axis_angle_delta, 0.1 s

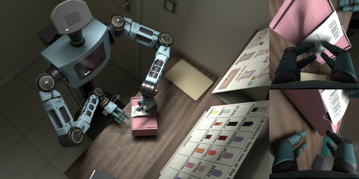R 357 -57 910, 86 5 -50, 50 3 87, 50, tips 18 -27 131, 19 39 133, -19 44 132, -19 -27 131. L 439 74 974, 6 -3 -100, -100 -1 -6, 17, tips 18 28 131, 19 -5 124, -19 -1 121, -19 27 131. Base. Camera 713 -340 2151, -31 34 -89, 76 65 -1

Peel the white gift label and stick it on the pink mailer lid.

right position: -0.1 -4.0 2.2; rotation: -0.27 -0.31 -0.91 0.7; gripper: 7.0; thumb: 0.0 -0.1 0.0; index: 0.0 1.3 -0.4; middle: 0.0 -0.8 -0.1; ring: 0.0 -0.1 0.0
left position: -0.4 6.6 2.4; rotation: -0.49 -0.42 -0.77 5.9; gripper: 1.9; thumb: 0.0 0.1 0.0; index: 0.0 -0.6 0.2; middle: 0.0 -1.9 0.7; ring: 0.0 0.1 0.0
base: 0.0 0.0 0.0
